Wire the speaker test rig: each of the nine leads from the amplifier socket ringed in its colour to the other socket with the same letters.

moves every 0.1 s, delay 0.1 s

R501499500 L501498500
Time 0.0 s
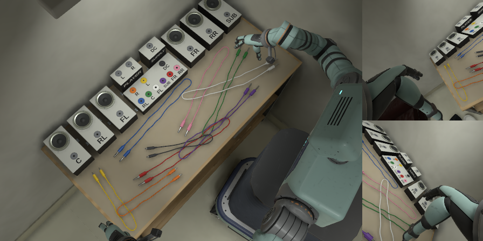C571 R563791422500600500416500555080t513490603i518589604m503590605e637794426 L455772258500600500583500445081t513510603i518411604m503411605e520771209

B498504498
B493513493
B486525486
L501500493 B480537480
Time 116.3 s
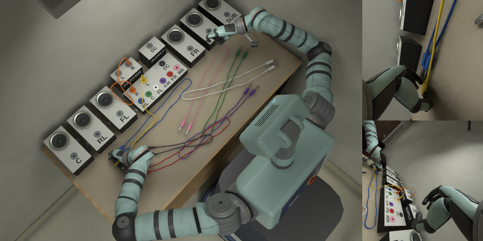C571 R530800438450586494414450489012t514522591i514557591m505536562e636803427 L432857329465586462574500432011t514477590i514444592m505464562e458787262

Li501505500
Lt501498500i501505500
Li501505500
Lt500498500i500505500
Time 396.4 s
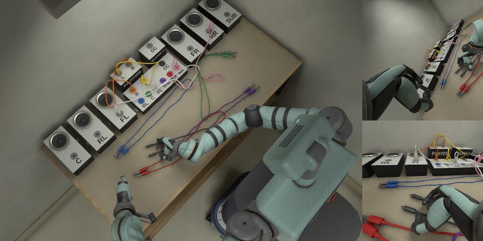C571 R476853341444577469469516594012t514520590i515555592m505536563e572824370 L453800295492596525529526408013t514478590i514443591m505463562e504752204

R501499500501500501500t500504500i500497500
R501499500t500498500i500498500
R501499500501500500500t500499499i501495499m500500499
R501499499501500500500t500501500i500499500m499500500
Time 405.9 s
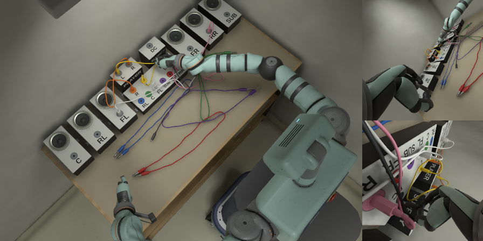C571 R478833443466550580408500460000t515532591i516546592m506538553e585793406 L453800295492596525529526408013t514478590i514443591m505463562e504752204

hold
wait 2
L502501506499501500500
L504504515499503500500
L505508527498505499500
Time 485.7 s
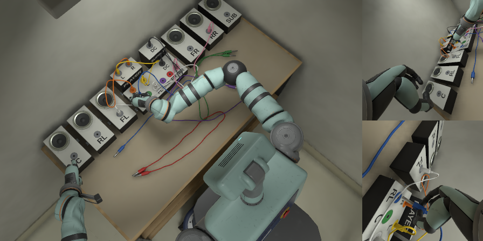C571 R457832398490557581401501487003t515527590i515548591m506538553e549785397 L411800310492597524529526408013t514478590i514443591m506463562e446757208

hold
R502499500
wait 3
R501499499504500501500
R501501499508500501500
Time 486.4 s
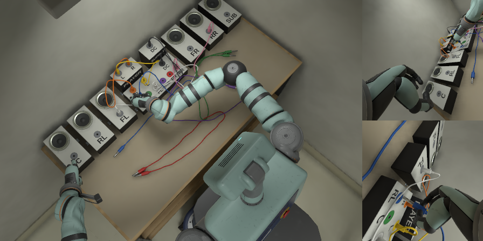C571 R457832398490557581401501487003t515527590i515548591m506538553e549785397 L411800310492597524529526408013t514478590i514443591m506463562e446757208

R501502498512500501500
R501502498514500502500
R501502498512500502500
R501501498510500501500
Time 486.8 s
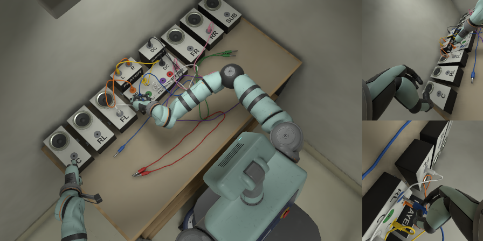C571 R456833398489543589401501487003t515527590i515548591m506538553e547789395 L411800310492597524529526408013t514478590i514443591m506463562e446757208

hold
hold
hold
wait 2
R502500500
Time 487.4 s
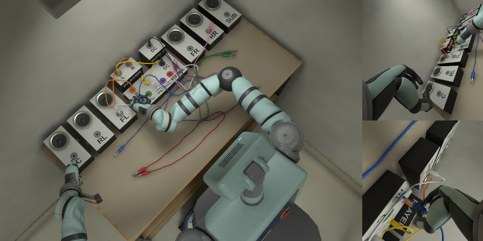C571 R456834397488535593401501487003t516527590i515548591m506538553e545791394 L411800310492597524529526408013t514478590i514443591m506463562e446757208

R502501499
R501502499
R501503500
hold
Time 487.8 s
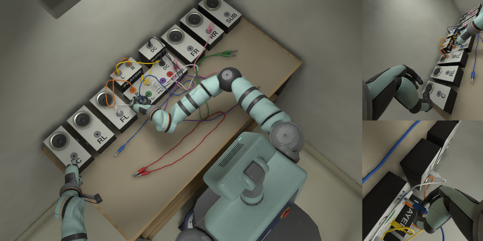C571 R456835397488535593401501487003t515527590i515548591m506538553e545792394 L411800310492597524529526408013t514478590i514443591m506463562e446757208

hold
hold
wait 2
R501501501
R501504502
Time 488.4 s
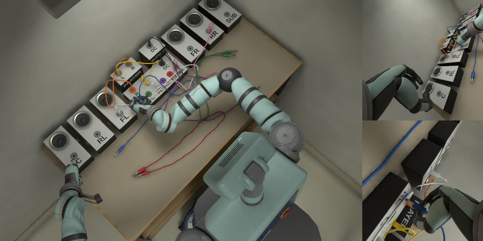C571 R456835397488535593401501487003t515527590i515548591m506538553e545792394 L411800310492597524529526408013t514478590i514443591m506463562e446757208

R502506501
R502507501
R501507501t500510495i502490494e498502498
R501506500t501512494i503488492e497501498
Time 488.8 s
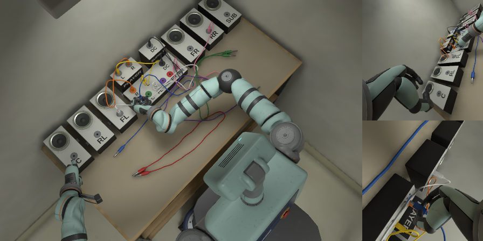C571 R456838398488535593401501487003t515527590i515548591m506538553e545794393 L411800309492597525529526408013t514478590i514443591m506463562e446757208

R501504500t501514493i503486491
Rt503516491i504485489
Rt503518490i504483488
Rt504520488i505481486
hold
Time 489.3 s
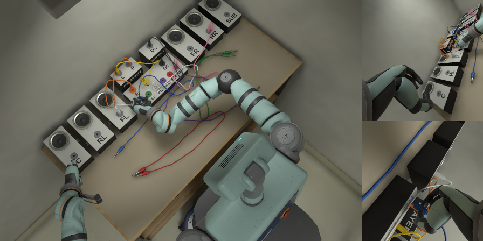C571 R456839398488535593401501487002t514528590i515548591m506538553e545794393 L411800309492597525529526408013t514478590i514443591m506463562e446757209

hold
R502500500t502511495i502489494
R502499500500499501500t500499500i500499500
Ri500501500
R502499500500500500500t499498500i498501499
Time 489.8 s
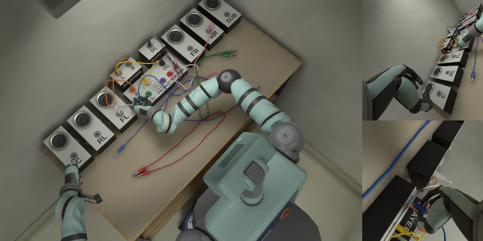C571 R456839398487535593401500486004t514527590i517549592m506538553e545794393 L411800310492597524529526408013t514478590i514443591m506463562e446757209

R502494500t500498500i499502499
R503489500t500497500i499502499
R503488500t500496500i499503500
R503489500t500499500
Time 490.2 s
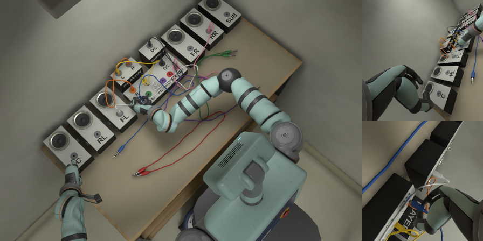C571 R457837398487535593401500486008t513524590i515552591m506538553e545793394 L411800310492597524529526408013t514478590i514443591m506463562e446757208

R503492500i500501500
R502496500i500502500m500499504
Rt501501500m500498506
Rm500499506
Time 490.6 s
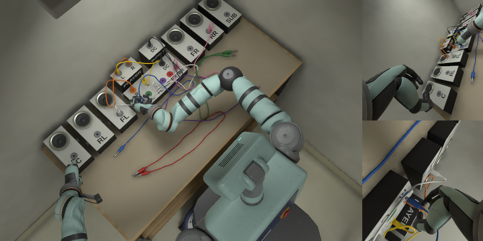C571 R457835398487535593401500486009t513524590i515554592m506537555e546792394 L411800310492597524529526408013t514478590i514443591m506463562e446757208

Rt501502501i500497500m500500507
Rt501504501i501495500
hold
Rt500503500i500495500
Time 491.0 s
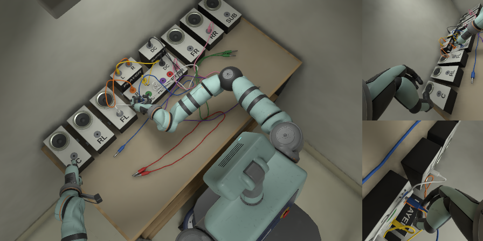C571 R457835398487535593401500486005t515526591i515551592m506536562e546792394 L411800310492597524529526408013t514478590i514443591m506463562e446757208

Rt500502500i500495500
Ri500495500
Rt500503500i500501500
Rt500504500
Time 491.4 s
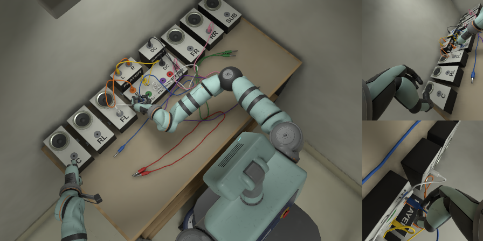C571 R457835398487535593401500486000t515529591i515547592m506537563e546792394 L411800310492597524529526408013t514478590i514443591m506463562e446757208

Rt500504500
Rt500504500
Rt500500499i500499499
Rt501503497i501495497m500500499
Rt501507495i502491495m500500497
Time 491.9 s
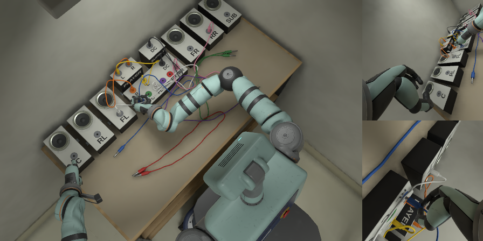C571 R457835398487535593401500486000t515533591i515549592m506537563e546792394 L411800310492597524529526408013t514478590i514443591m506463562e446757208

Rt501510494i502490495
Rt501509495m500500497
Rm500500497
Ri501490495
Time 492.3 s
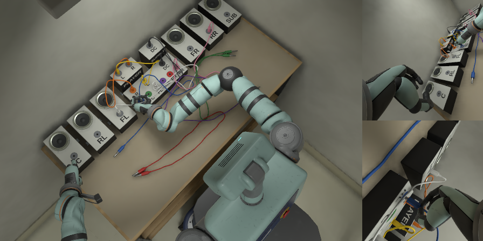C571 R457835398487535593401500486000t515533590i516548591m506537560e546792394 L411800310492597524529526408013t514478590i514443591m506463562e446757208

Rt501506497i501493497m500500497
Rt501504498i501496498
hold
Rt500501499i500498499m500500501
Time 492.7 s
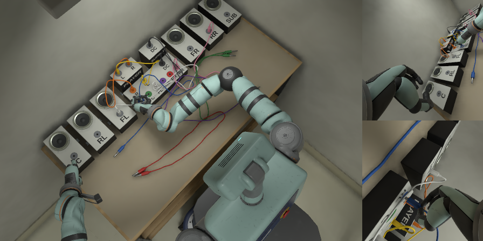C571 R457835398487535593401500486000t515533590i516547591m506537556e546792394 L411800310492597524529526408013t514478590i514443591m506463562e446757208

Rt500496500i500503500m500500504
Rt499492501i499507500m499500505
Rt500491501i499507500m500500502
Rt500494500m500500503
Rm500500502
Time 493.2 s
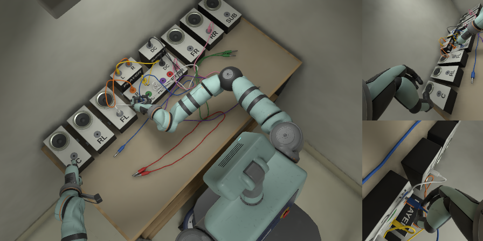C571 R457835398487535593401500486005t514527591i515553591m505537560e546792394 L411800310492597524529526408013t514478590i514443591m506463562e446757208

hold
hold
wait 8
R501498501500500499500
R500499503500501499500
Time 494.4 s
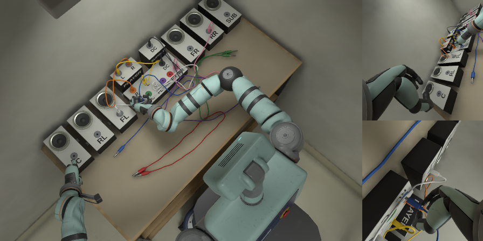C571 R457835398487535593401500486009t515524590i514555592m505537562e546792394 L411800310492597524529526408013t514478590i514443591m506463562e446757208

hold
R501498501500500500500
R502498500
hold
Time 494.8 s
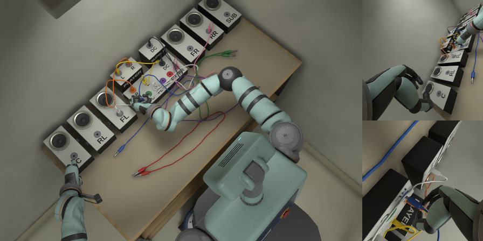C571 R457835399488535593401501487009t515524590i514555592m505537562e546791394 L411800310492597524529526408013t514478590i514443591m506463562e446757208

Rt500502500i500497500
Rt500505500i501495500
hold
Ri501495500
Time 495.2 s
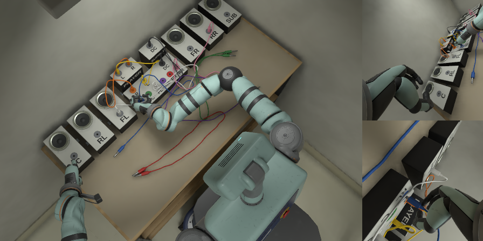C571 R457835399488535593401501487005t515527590i515552592m505537562e546791394 L411800310492597524529526408013t514478590i514443591m506463562e446757208

Ri500495500
Ri500495500
Rt500502500i501495500
Rt500503500i500501499
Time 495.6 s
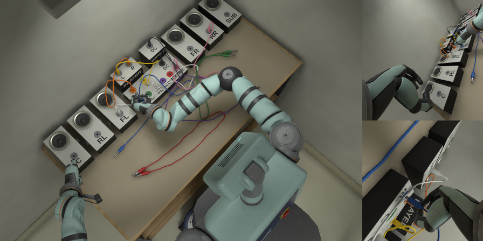C571 R457835399488535593401501487000t515529590i515547592m505537562e546791394 L411800310492597524529526408013t514478590i514443591m506463562e446757208

Rt500504500i500501499
Rt500501499i500497498
Rt500504498i501491497m500500498
Rt501507496i502488495m500500497
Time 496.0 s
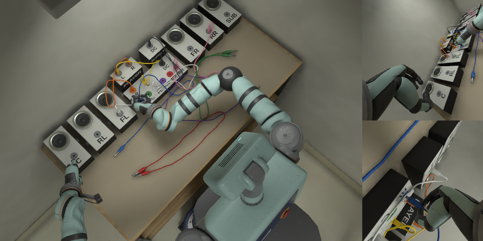C571 R457835399488535593401501487000t515531590i515547592m505537562e546791394 L411800310492597524529526408013t514478590i514443591m506463562e446757208

Rt500504498i501493497
Rm500500497
Rt501506497i501493496
Rt500505498i501494497m500500497
Rt501506497i502493496
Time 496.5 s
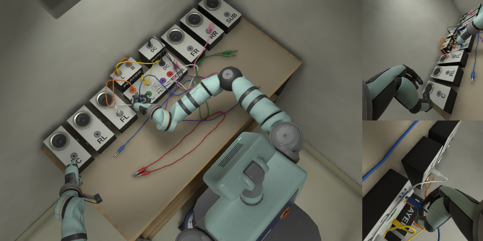C571 R457835399488535593401501487000t515531590i516545592m505537558e546791394 L411800310492597524529526408013t514478590i514443591m506463562e446757208

Rt501508496i502490495m500500497
R501501500t502514492i503485490
R501504499t503521486i504479483m500500498
R502506499t504522485i505479482m500501498
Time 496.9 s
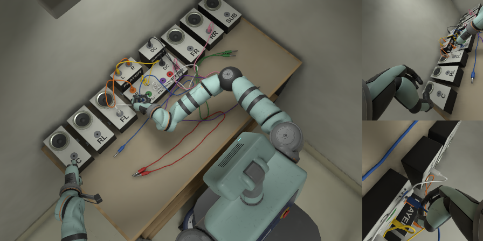C571 R456835399488535593401501487000t515531590i516545592m505537555e546791394 L411800309492597525529526408013t514478590i514443591m506463562e446757208

R502508500t504520486
R501511497t504519487i505481483
R501513496t504519486i505481483
R501515496e496505496
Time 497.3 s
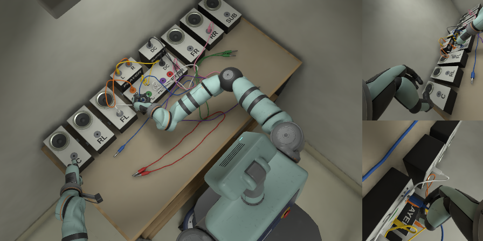C571 R457836400488535593401500487000t514536589i516541590m505538553e546792394 L412800310492597524529526408013t514478590i514443591m506463562e446757209

R501516496t504520485
Rt505520485i505480482
hold
Ri505480481
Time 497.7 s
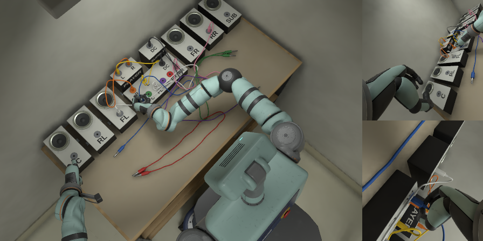C571 R457838400488535593401501487000t513536589i516541591m505538553e545793393 L411800310492597524529526408013t514478590i514443591m506463562e446757209

hold
hold
R502505496t505513490i503488488m500500502
R502503497t503499498i500503497m500497504
R502501499t502487501i498515500m500499508
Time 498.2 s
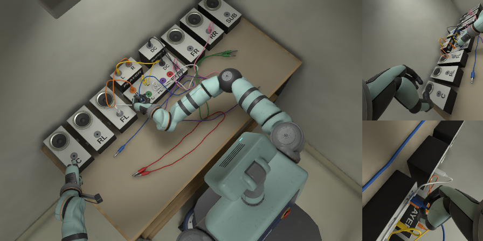C571 R456838400488535593401501487000t512537590i516540591m505538553e545793393 L411800310492597524529526408013t514478590i514443591m506463562e446757209

R501500499501500500500t502485502i498516501
R501499499m500501507
R501500499500500500500m500502505
Rt501492500i499507500m500501504
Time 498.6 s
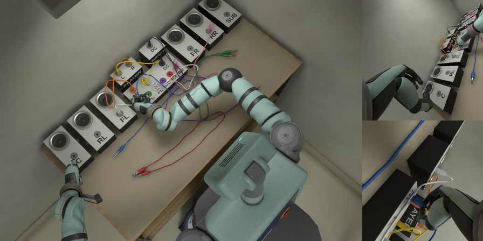C571 R457838400488535593401501487001t513530590i515551591m506536560e546793394 L411800310492597524529526408013t514478590i514443591m506463562e446757208

Ri500502500m499501504
Rm499501504
hold
hold
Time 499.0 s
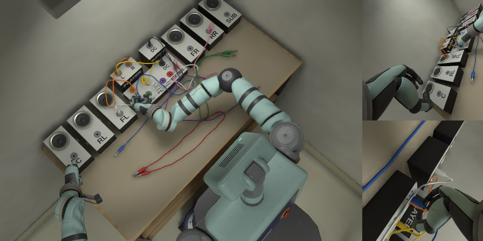C571 R457838400488535593401501487012t514522590i514557592m505536563e546793394 L411800309492597525529526408013t514478590i514443591m506463562e446757208

hold
R501498501t500497501i499503500m500502502
R501496500t499491501i498508500
R501493498t498487502i498513501
R502490495t499484507i499517508
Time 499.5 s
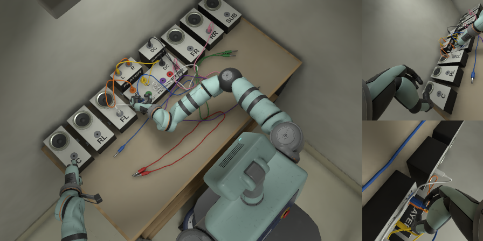C571 R457838399488535593401501487020t514517591i514562592m505537564e546793394 L411800310492597524529526408013t514478590i514443591m506463562e446757208

R503488488t500485511i500516512
R503487482499501500500t500488511i500511510m500499499
R503488480496502499500m500499498
R502488480493503499500
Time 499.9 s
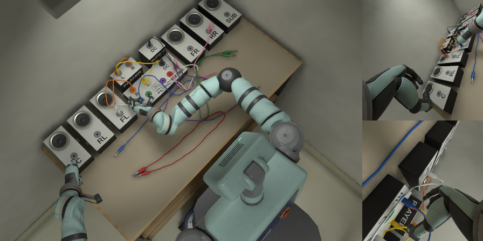C571 R457833394489536593401501488047t513499603i513581604m505538564e545792393 L411800310492597524529526408013t514478590i514443591m506463562e446757208

R501489482489505499500e492497495
R501490484485507499500e492496495
R500489485484507500500
R500490485484507500500
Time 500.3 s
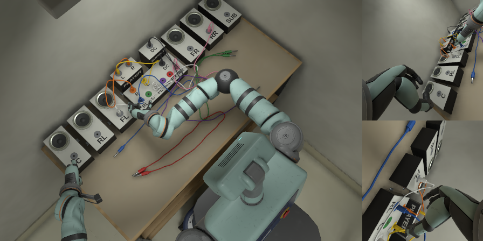C571 R458829386497553585400501496048t513498604i513581604m505537563e542791392 L411800310492597524529526408013t514478590i514443591m506463562e446757208

R501490485484508500500
R501490485483508501500
R500490485483507502500
R501491486484507502500
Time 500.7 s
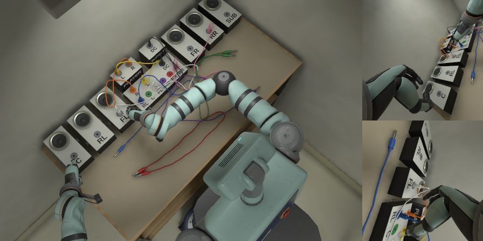C571 R457826378506573568400501507048t513498604i513581604m505537563e540790389 L411800310492597524529526408013t514478590i514443591m506463562e446757208

R500494487484507502500
R498497488484507502500
R497501490484507503500
R496505491484507504500
